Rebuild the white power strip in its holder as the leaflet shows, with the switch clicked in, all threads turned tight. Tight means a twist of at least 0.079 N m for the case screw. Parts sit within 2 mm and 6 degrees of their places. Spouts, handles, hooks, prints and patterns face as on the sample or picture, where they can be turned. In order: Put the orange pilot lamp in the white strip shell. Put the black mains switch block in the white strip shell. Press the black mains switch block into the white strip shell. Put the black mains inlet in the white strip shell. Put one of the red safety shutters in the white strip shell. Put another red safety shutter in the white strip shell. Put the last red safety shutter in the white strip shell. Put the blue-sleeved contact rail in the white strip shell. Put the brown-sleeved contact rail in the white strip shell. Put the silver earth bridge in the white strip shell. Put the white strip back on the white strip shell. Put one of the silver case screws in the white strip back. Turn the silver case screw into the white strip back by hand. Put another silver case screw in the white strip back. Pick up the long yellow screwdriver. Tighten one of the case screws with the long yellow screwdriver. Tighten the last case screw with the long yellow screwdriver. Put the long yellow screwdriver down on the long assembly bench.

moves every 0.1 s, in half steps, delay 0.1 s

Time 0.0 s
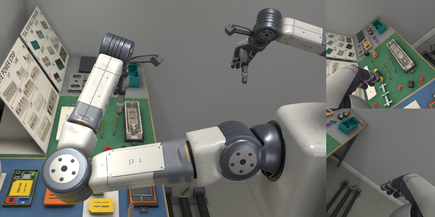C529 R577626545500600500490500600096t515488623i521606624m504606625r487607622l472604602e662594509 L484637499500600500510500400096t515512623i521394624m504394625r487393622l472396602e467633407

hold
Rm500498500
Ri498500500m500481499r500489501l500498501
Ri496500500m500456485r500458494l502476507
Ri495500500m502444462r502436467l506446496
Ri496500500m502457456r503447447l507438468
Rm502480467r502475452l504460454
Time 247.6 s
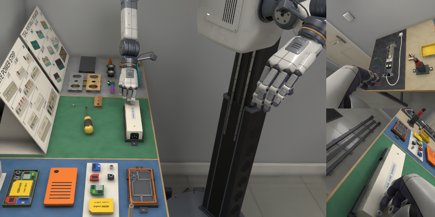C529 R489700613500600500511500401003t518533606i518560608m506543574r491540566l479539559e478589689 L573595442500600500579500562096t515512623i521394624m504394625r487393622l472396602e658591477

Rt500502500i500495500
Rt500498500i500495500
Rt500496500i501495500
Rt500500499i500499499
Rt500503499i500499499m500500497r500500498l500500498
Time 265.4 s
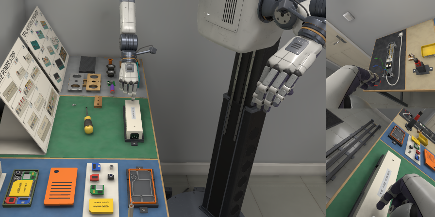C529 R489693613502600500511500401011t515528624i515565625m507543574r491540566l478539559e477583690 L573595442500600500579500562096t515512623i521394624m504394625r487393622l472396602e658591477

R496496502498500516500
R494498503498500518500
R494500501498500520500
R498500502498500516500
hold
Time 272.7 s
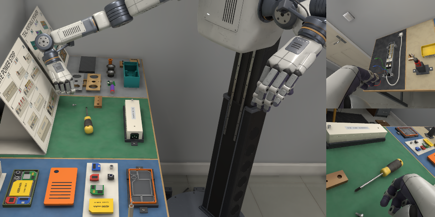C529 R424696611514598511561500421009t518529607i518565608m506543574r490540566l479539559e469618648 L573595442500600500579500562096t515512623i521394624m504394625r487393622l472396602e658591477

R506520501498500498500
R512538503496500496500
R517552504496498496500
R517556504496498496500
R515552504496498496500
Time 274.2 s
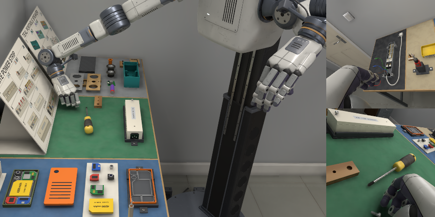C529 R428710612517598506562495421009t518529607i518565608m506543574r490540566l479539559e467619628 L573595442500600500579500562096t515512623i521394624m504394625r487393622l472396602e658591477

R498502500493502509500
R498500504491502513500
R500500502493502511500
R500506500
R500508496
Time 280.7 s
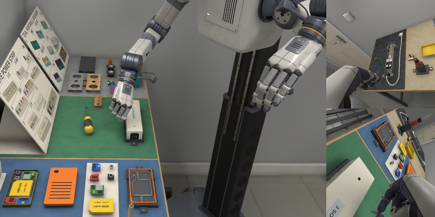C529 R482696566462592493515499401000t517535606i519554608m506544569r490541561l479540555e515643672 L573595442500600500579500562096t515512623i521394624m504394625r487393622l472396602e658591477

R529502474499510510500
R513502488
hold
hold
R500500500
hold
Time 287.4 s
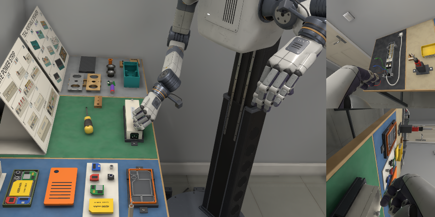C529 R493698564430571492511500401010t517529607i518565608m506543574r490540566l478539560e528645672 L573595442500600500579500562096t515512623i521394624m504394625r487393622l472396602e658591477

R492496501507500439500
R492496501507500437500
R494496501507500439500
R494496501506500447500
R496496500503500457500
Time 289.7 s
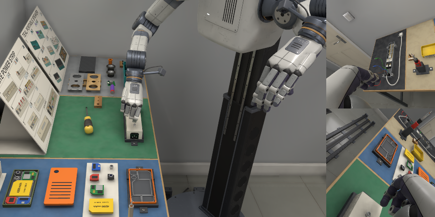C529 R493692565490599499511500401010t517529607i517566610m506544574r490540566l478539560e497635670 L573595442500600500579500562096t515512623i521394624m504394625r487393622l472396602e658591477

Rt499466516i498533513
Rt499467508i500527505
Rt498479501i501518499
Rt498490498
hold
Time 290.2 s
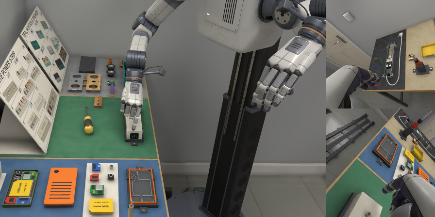C529 R493692565490599499511500401070t516489624i515605624m506544574r490540566l478539560e497635670 L573595442500600500579500562096t515512623i521394624m504394625r487393622l472396602e658591477

hold
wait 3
R496500500500506502500t500508502i500486502
R488500499500514504500t500512502i500482502
R476500501499528506500t500515501
R462500500499540510500t500511500i500489500
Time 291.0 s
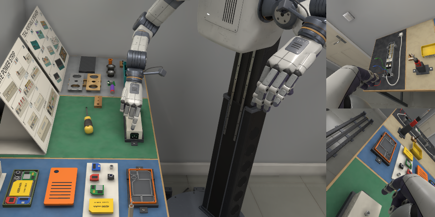C529 R492692564488599500506500400056t515496625i516591626m506544574r490540566l478539560e500637670 L573595442500600500579500562096t515512623i521394624m504394625r487393622l472396602e658591477

R452500502501554512500t499509500i499489500
R444500501504562514500t499511500i499489500
R439500499504566516500t500511500i500496500
R437502499506566515500t500509500i500497500
R439500499508566515500t500499500i500496500
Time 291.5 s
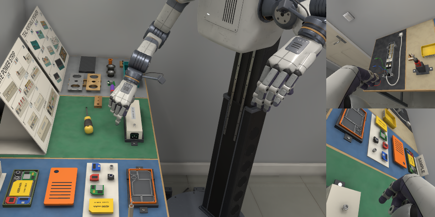C529 R479692565480598509460500408033t515513625i515578626m506544574r490540566l478539560e514647663 L573595442500600500579500562096t515512623i521394624m504394625r487393622l472396602e658591477

R439500499510566513500t500499499i500493499m500500498r500500498l500501498
R437500497512566513500t500500499i500498500m499500500r499500500l501500500
R435500497513566511500t501505499i501497499m500500499r500500499l501500499e515526402
R435500497513564511500t500504500i500503500m500500501r500500501l500500501e497516402
R437500497513562509500e466502413
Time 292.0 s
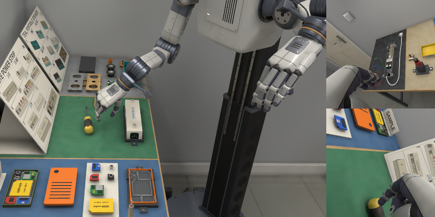C529 R465692566480595526421501439029t515515624i515574625m506543573r490540565l479539559e521654646 L573595442500600500579500562096t515512623i521394624m504394625r487393622l472396602e658591477

R445502496513556507500m500500501l500500501e449494425
R455502497511544505500e445488444
R472510499506528503500e460490464
R484518502504516502500e474492483
R496518502
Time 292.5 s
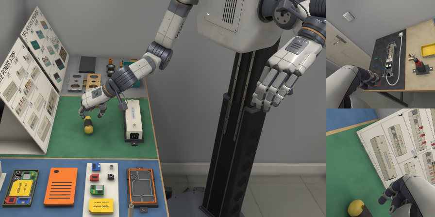C529 R454693565490591540403500476027t515517624i515576625m506543574r490540566l479539560e512653630 L573595442500600500579500562096t515512623i521394624m504394625r487393622l472396602e658591477

R498508500500502500500
hold
hold
R493512507
R486524516
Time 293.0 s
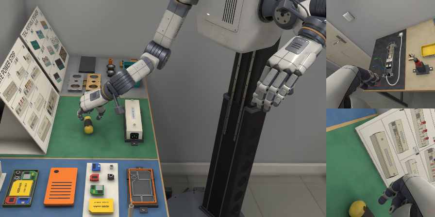C529 R453695566491591541402500478027t515517624i515576625m506543574r490540566l479539560e511652630 L573595442500600500579500562096t515512623i521394624m504394625r487393622l472396602e658591477

R486540516
R493546509
R498542502
R502530500
R502518498
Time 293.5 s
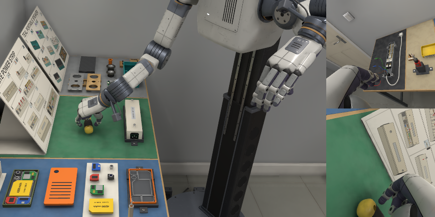C529 R451704568491591541402500478027t515517624i515576625m506543574r490540566l479539560e511652630 L573595442500600500579500562096t515512623i521394624m504394625r487393622l472396602e658591477

R502510500
R500504500
hold
Rt500505500i500496500
hold
Ri500496500
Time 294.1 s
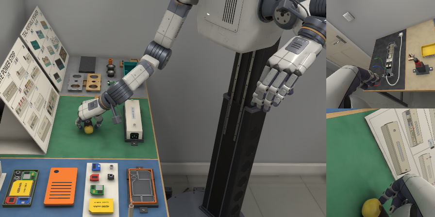C529 R451706568491591541402500478025t515519624i515575625m506543574r490540566l479539560e512652630 L573595442500600500579500562096t515512623i521394624m504394625r487393622l472396602e658591477

Rt500504500i500496500
Rt500504500i500496500
Ri500496500
Rt500504500i500496500
Rt500501500i500499500
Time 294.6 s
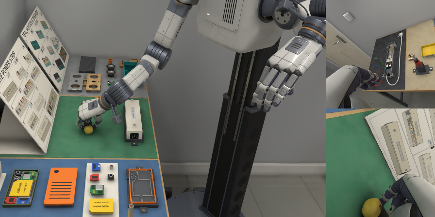C529 R451706568491591541402500478017t515524624i515570625m506543574r490540566l479539560e512652630 L573595442500600500579500562096t515512623i521394624m504394625r487393622l472396602e658591477

Rt500505499i500495499m500500498r500500499l500500499
Rm500500497r500500497l500500497
Rt500506499i500493499m500500497l501500497
Ri501494499m500500497r500500497
Rm500500497r500500497l501501498
Rm500500497l500500498
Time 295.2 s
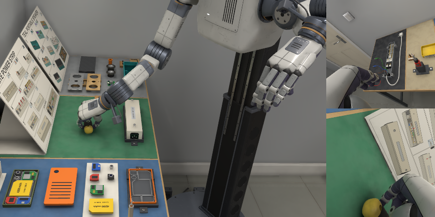C529 R451706568491591541402500478016t515525624i515569625m506544570r490540563l479539557e512652630 L573595442500600500579500562096t515512623i521394624m504394625r487393622l472396602e658591477

Rm500500497r500501498l500500498
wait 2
R500502500t501506499r499501498l500501499
R500502500498500500500
R498494502496500498500
R499480506494500499500
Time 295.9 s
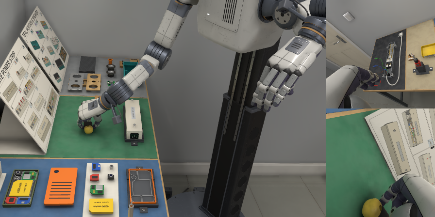C529 R451706568491591540402500478016t515525624i515568625m506544567r490541559l478540554e512653631 L573595442500600500579500562096t515512623i521394624m504394625r487393622l472396602e658591477

R497454512492500497500
R496432519490500497500e492496537
R491414529486500498500e487492548
R491408541486500498500
R490410554485500496500
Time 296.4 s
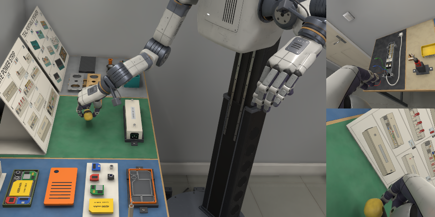C529 R450690573493595531402500478016t516525624i516568625m506544567r490541559l478540554e510651640 L573595442500600500579500562096t515512623i521394624m504394625r487393622l472396602e658591477

R487416562485500496500
R484424570483502496500
R483432578485502496500
R482444585485500496500
R480452589486500498500e506470590
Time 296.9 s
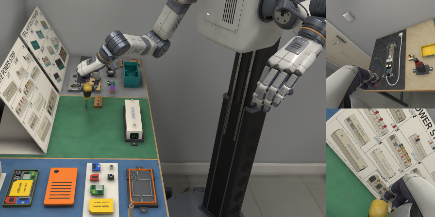C529 R447674588496598520402500479016t516525624i516568625m506544567r490541559l478540554e510649653 L573595442500600500579500562096t515512623i521394624m504394625r487393622l472396602e658591477

R480464591486500498500
R482474585488500497500
R486484570490500497500
R488490554492500499500
R494496533
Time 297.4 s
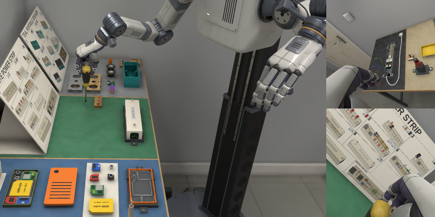C529 R442666608498600508402500478016t516525624i516568625m506544567r490541559l478540554e514640675 L573595442500600500579500562096t515512623i521394624m504394625r487393622l472396602e658591478

R496500519
R499500506
hold
hold
hold
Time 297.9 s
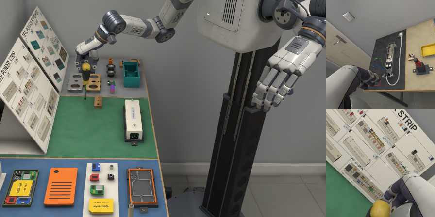C529 R442666610498600508402500478016t516525624i516568625m506544567r490541559l478540554e515639677 L573595442500600500579500562096t515512623i521394624m504394625r487393622l472396602e658591477

R500500500t500512497i501489497
R500498500t501520494i503481494m500501499
R500490500t501526492i503476492m500501498r500501499l500501499
R500476500498502500500i503476492m500501497r500501498l500501498
R500450500498506500500t502525492
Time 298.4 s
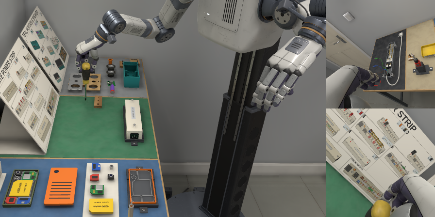C529 R442665610498600508402500478014t515527624i515568625m506544566r490542559l478541553e515639677 L573595442500600500579500562096t515512623i521394624m504394625r487393622l472396602e658591477

R500430500500510498500i504475492m500500498r500501498
R500430500500510500500l500500499
R500448500500508500500
R500474500
hold
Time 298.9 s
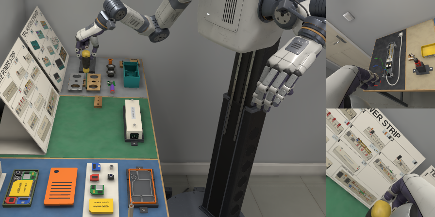C529 R442651610498600507401499485014t515526624i515567625m506545563r490543556l478541551e508639674 L573595442500600500579500562096t515512623i521394624m504394625r487393622l472396602e658591477

hold
hold
R502500486
R504500465
R507500437
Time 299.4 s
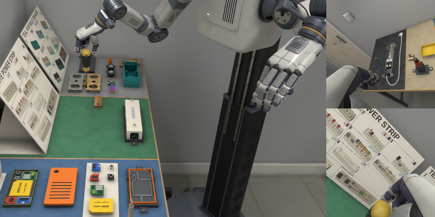C529 R442651608499600507401500485014t515526624i515567625m506545563r490543556l478541551e507639672 L573595442500600500579500562096t515512623i521394624m504394625r487393622l472396602e658591477

R507500419
R507498423
R505498443e473508455
R505500473
R503500492
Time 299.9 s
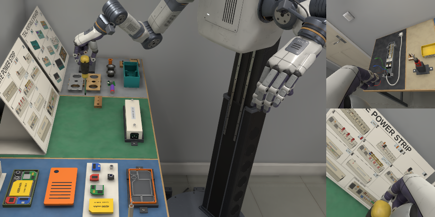C529 R444651593499600507401500485014t515526624i515567625m506545563r490543556l478541551e501642661 L573595442500600500579500562096t515512623i521394624m504394625r487393622l472396602e658591477

hold
hold
hold
B498496500
B491486500
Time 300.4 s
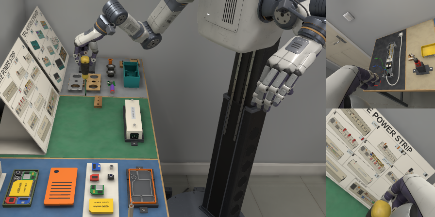C529 R444651593499600507401500485014t515526624i515567625m506545563r490543556l478541551e500642660 L573595442500600500579500562096t515512623i521394624m504394625r487393622l472396602e658591478

B482472500
B476462500
B474458500
B477463500
B485475500
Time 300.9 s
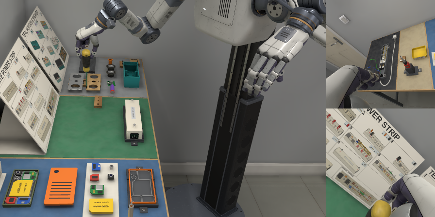C529 R441651615499600506401500485014t515526624i515567625m506545563r490543556l478541551e498642681 L570594465500600499579500562096t515512623i521394624m504394625r487393622l472396602e656591498

hold
hold
hold
hold
hold
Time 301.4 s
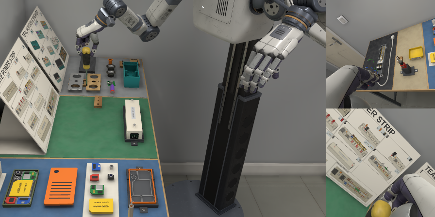C529 R441651615499600507401500485014t515526624i515567625m506545563r490543556l478541551e497642683 L570595464500600501579500562096t515512623i521394624m504394625r487393622l472396602e656591501

hold
hold
hold
Rt501525491
hold
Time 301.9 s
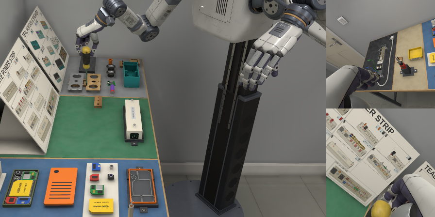C529 R441651616499600507401500485014t515527624i515567625m506545563r490543556l478541551e497642683 L570595465500600500579500562096t515512623i521394624m504394625r487393622l472396602e656591501

hold
R512500499498488500500
R527500489498474500500
R552498476496446498500
R572498465494422497500
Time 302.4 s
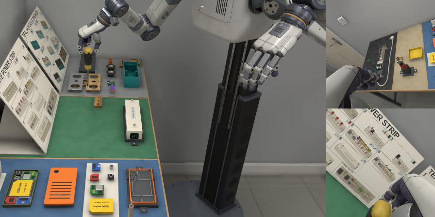C529 R446651614498600505405500469014t514527624i515568625m506545563r490543556l478541551e499641687 L570595466500600500579500562096t515512623i521394624m504394625r487393622l472396602e656591501

R586496462491400495500
R590496461491386493500
R584498458493378491500
R575498455495376489500e444448523
R564498448494374487500e427464480
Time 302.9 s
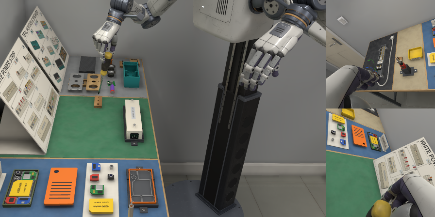C529 R466651605502600500468501405014t514527624i515568625m506545563r490543556l478541551e495631701 L570594466500600500579500562096t515512623i521394624m504394625r487393622l472396602e656591501

R558498443496374484500e420484439
R551498434500374486500e417502393
R548498428503376488500e421510354
R547498416505374489500e429510323
R550498410507374489500e434488312
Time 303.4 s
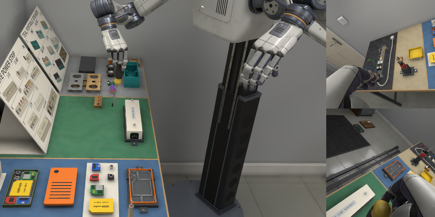C529 R478651591509599507557500418014t514527624i515568625m506545563r490543556l478541551e480630683 L570595466500600500579500562096t515512623i521394624m504394625r487393622l472396602e656591501

R557498399509372493500e429448305
R559498401509378495500e434414310
R558500407510388499500e452400316
R553500419510404499500e479400333
R542500443506430501500e498422377
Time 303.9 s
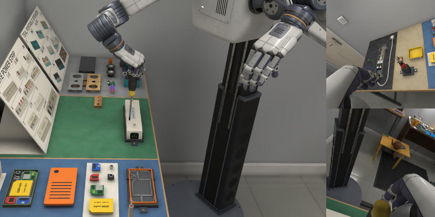C529 R492651567498598522599499512014t514527624i515568625m506545563r490543556l478541551e464612630 L570595465500600500579500562096t515512623i521394624m504394625r487393622l472396602e656591501

R528500465502456502500e505448421
R512500484500480500500e504476463
R504500496
hold
R500500500500500500500
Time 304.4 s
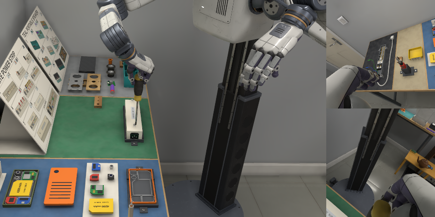C529 R496651562494597522595499531014t514527624i515568625m506545563r490543556l478541551e465605619 L570595466500600500579500562096t515512623i521394624m504394625r487393622l472396602e656591501

hold
hold
Re494488501
Re486466498
Re479446496
